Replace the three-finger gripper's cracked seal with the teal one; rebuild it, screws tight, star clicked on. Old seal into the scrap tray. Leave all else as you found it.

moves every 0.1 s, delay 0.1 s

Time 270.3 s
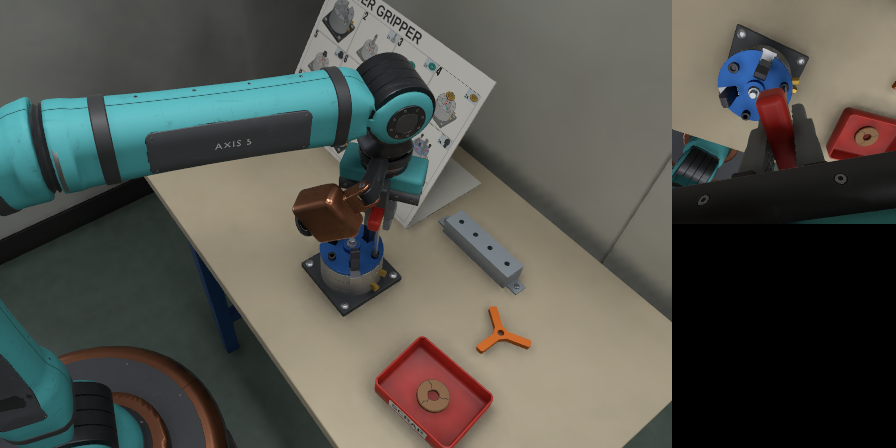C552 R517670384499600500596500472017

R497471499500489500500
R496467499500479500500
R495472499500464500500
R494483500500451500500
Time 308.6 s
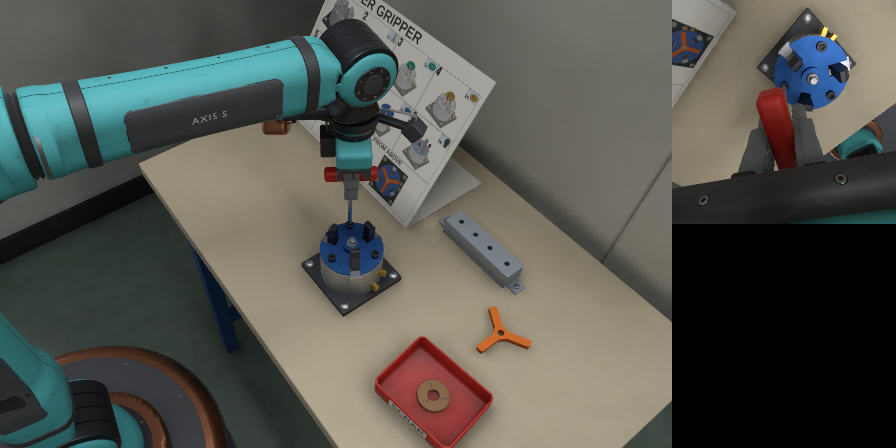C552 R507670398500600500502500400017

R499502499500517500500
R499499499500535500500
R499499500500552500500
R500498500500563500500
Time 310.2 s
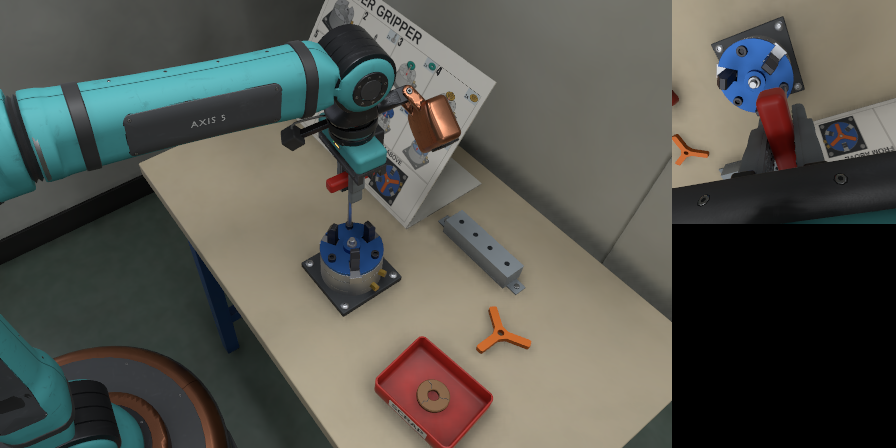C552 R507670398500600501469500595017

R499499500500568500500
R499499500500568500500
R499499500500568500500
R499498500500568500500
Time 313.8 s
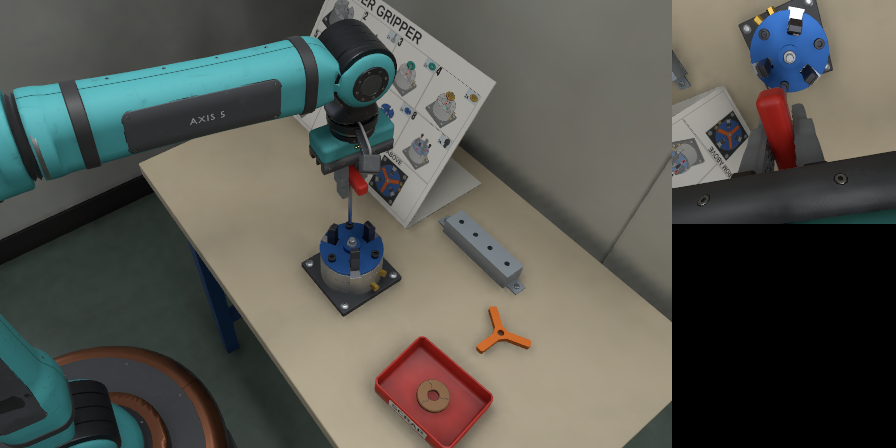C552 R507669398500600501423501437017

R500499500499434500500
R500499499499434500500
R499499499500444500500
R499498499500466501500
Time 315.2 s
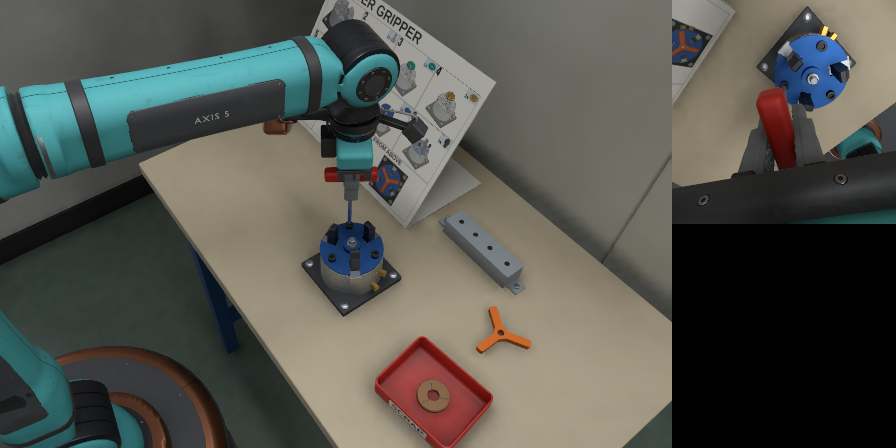C552 R507670398499600500503500400017

R499500499500524499500
R499499499500543499500
R499499500500557499500
R499499500500565500500
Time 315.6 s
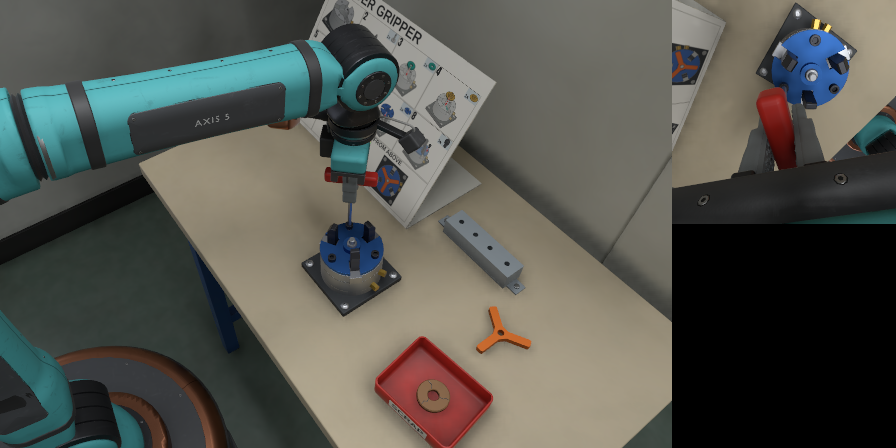C552 R507671398499600500468500405017

R499499500500567500500
R499499499501568499500
R499499499501568499500
R499499499501568499500
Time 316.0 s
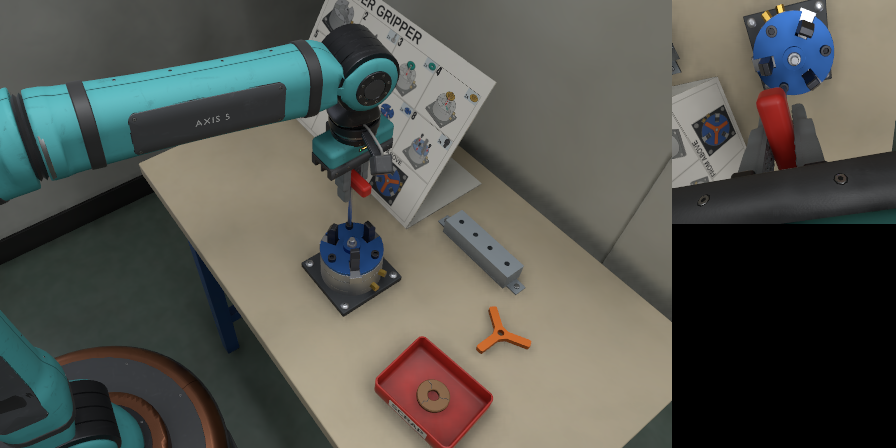C552 R507671398499600501409500458017

R500499500500568500500
R499499500500568500500
R499499500500568499500
R499499500500568499500
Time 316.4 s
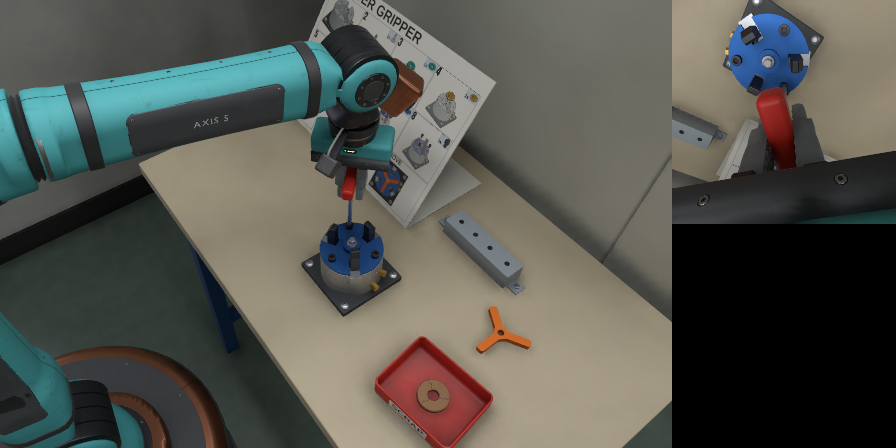C552 R507671398500600501408499539017

R499499500500568499500
R500499500500568500500
R499499500500568500500
R499499500500568499500
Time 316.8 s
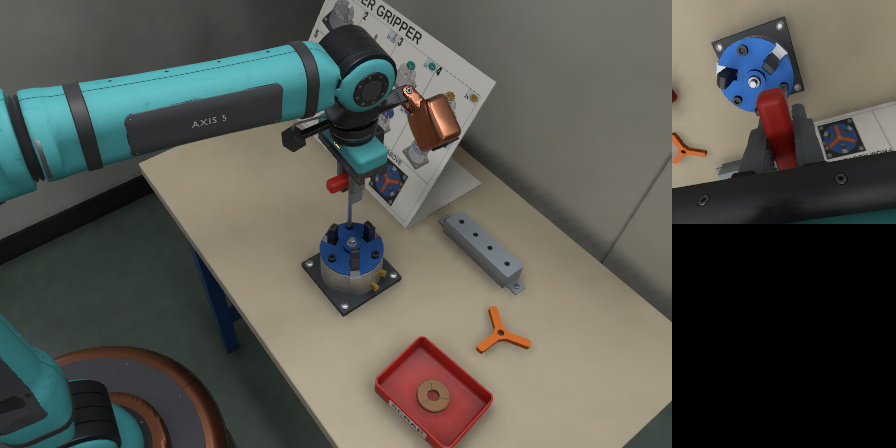C552 R507671398500600500467500594017

R499499500500568499500
R499499500500568500500
R500499500500568500500
R500499500500568500500
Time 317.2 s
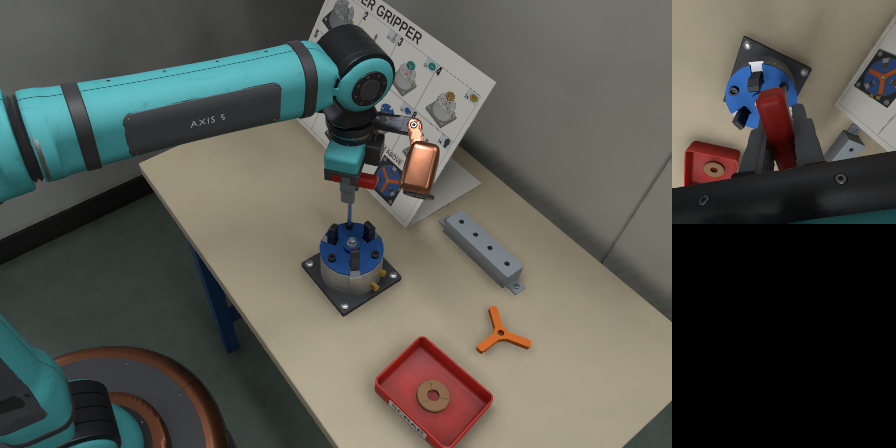C552 R507671398501600500547500588017

R500499500500568500500
R500498500500568500500
R500498500500568500500
R499499500500568500500
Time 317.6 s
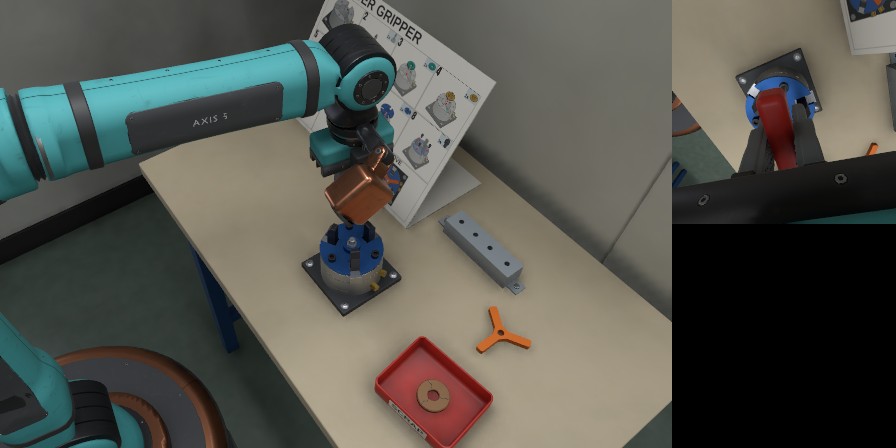C552 R507671398500600499597500524017

R499499499500568499500
R499498499501560500500
R500495499
R500493500500507500500
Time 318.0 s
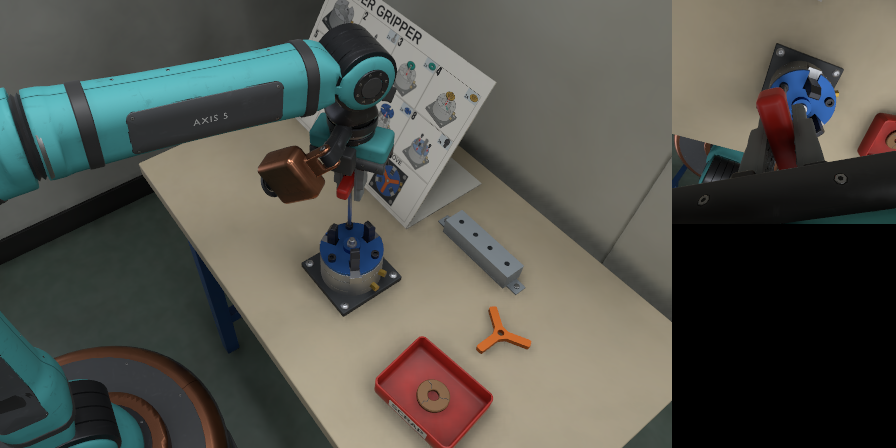C552 R507671398500600499586500449017

R499492500500474500500
R499495500500451499500
R499497499500438500500
R499498499500435499500
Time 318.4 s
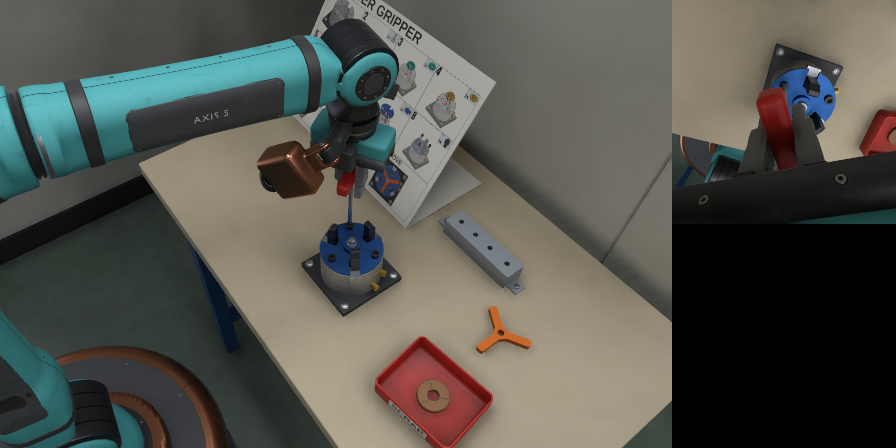C552 R507669398500600500598500479017

R499498499499435499500
R499499500500435499500
R499499500500434500500
R499499500500434500500
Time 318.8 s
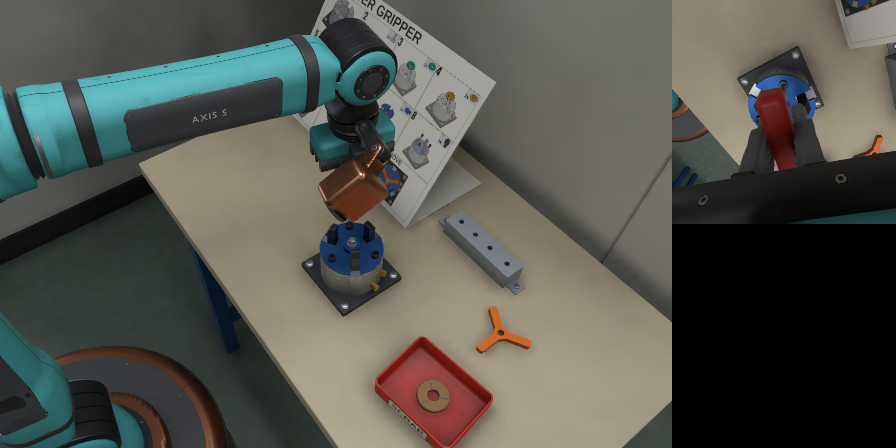C552 R507669398500600499583500555017

R499498499500434499500
R499498499500434499500
R499499499500434499500
R499499500500434500500
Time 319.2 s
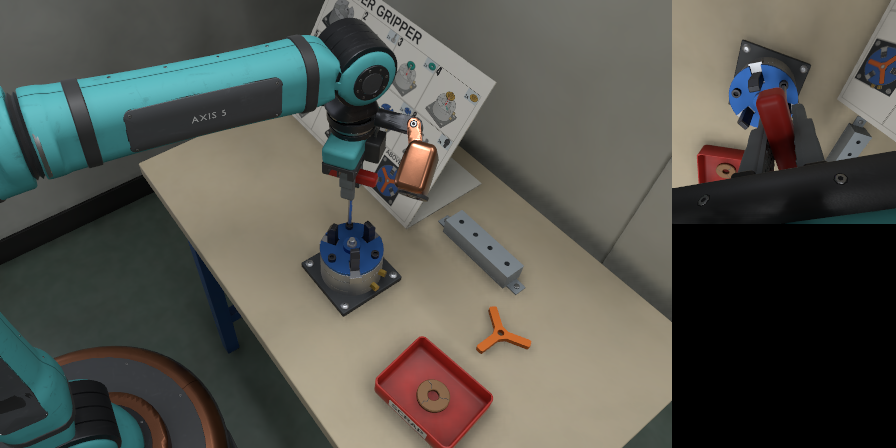C552 R507669398501600500518500598017

R499499500500434500500
R499499500500435500500
R499499499500435500500
R499499499501434500500
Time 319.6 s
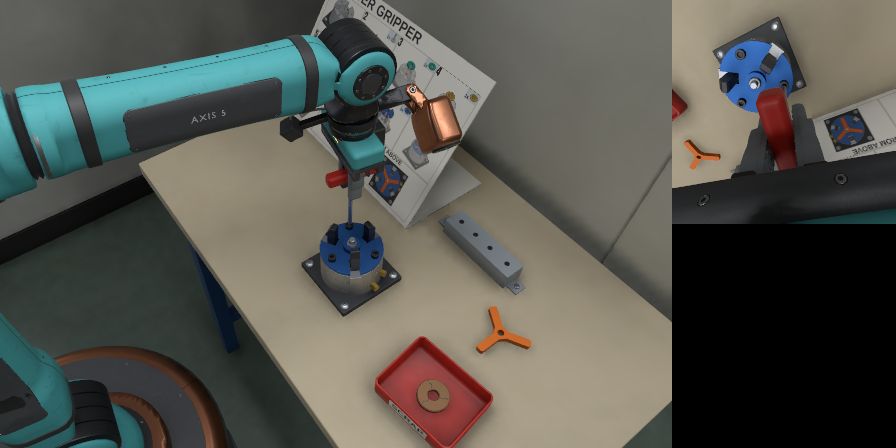C552 R507669398501600500442501581017

R499498499501434500500
R499498500500434500500
R499498500500434500500
R499499500500434500500
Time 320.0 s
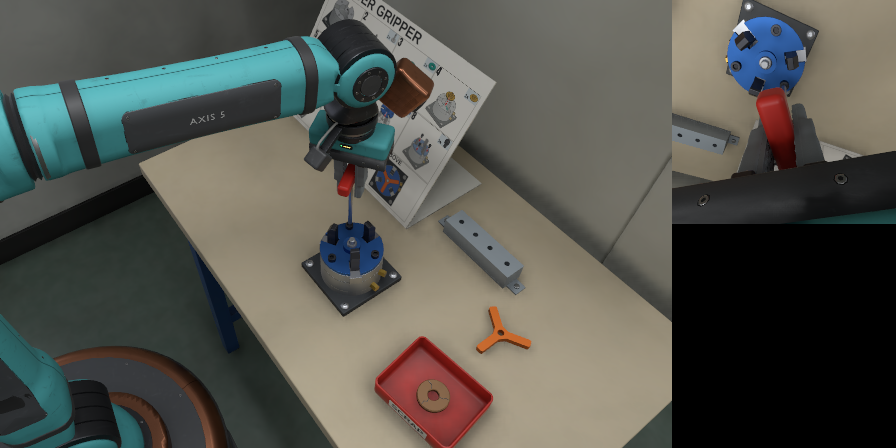C552 R507669398501600500401501514017

R500499499500434501500
R500499499500435501500
R500499499499435501500
R499499499499434500500
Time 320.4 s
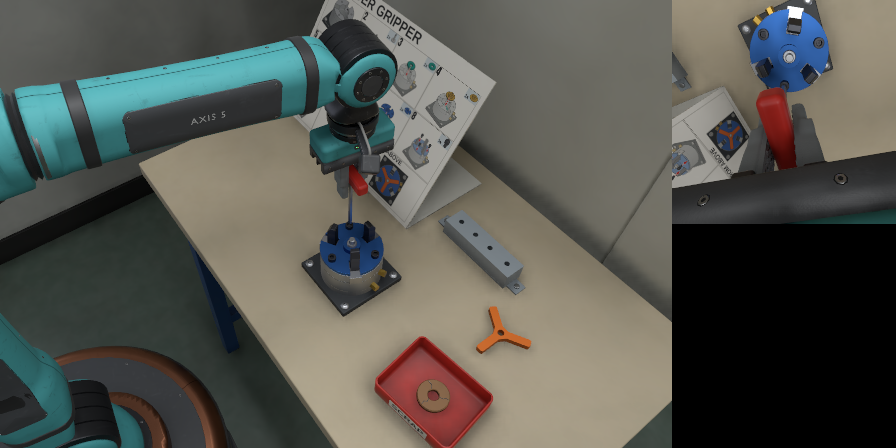C552 R507669398500600501421500438017

R499499499500434500500
R499498500500436500500
R499499500500452500500
R499499500499474500500
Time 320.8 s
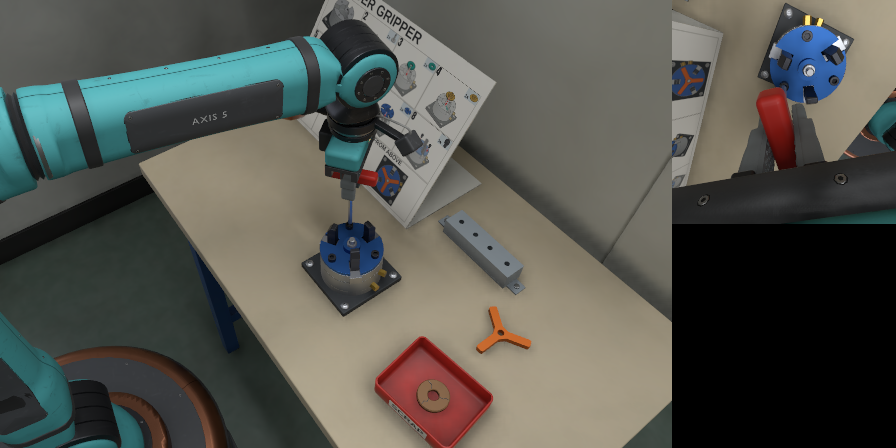C552 R507669398500600501488501401017

hold
hold
hold
hold
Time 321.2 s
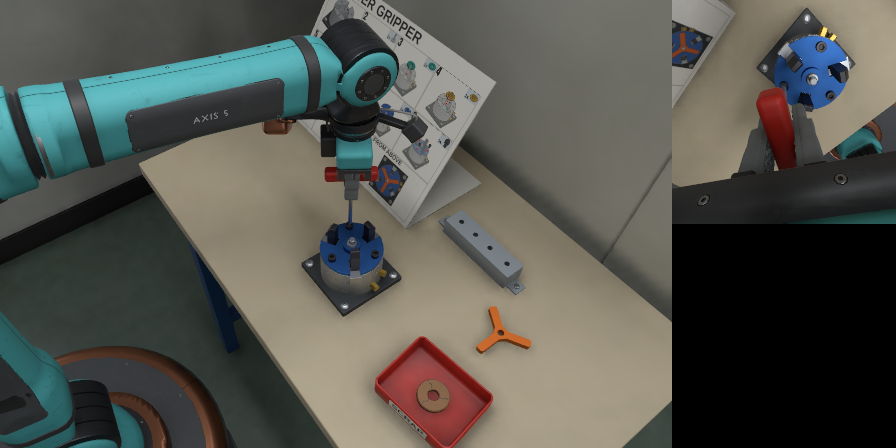C552 R507669398500600500502500400017

R498501500
R498503500
R498505500500501500500
R499503499500507500500
R499501500501516501500
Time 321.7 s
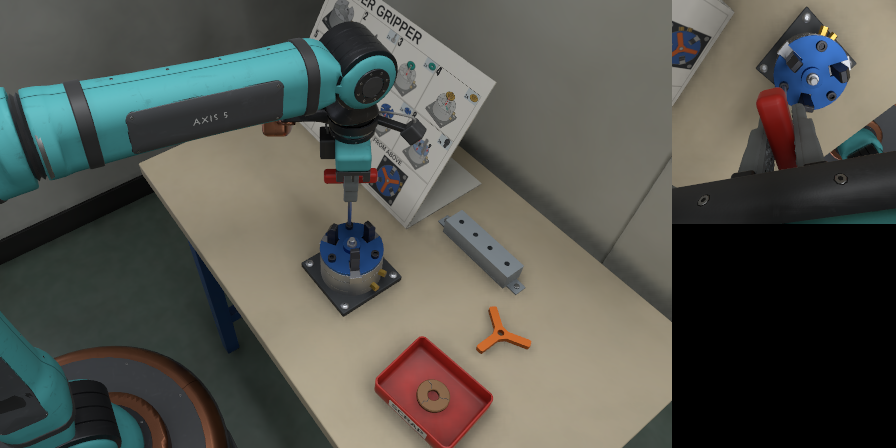C552 R506671398500600499500499400017

R499499500501535501500
R499499500501552500500
R499499500500563500500
R499499500501567500500
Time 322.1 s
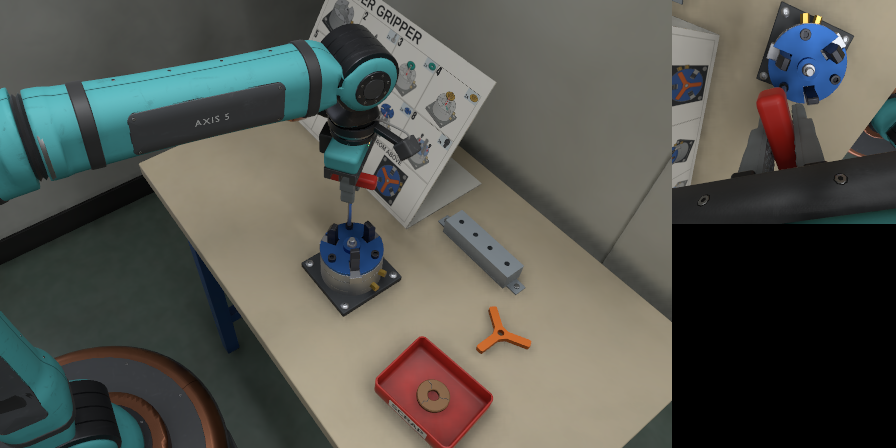C552 R507671398499600500449500414017

R499499499501568500500
R499499499501568500500
R499499500500568500500
R499499500500568500500
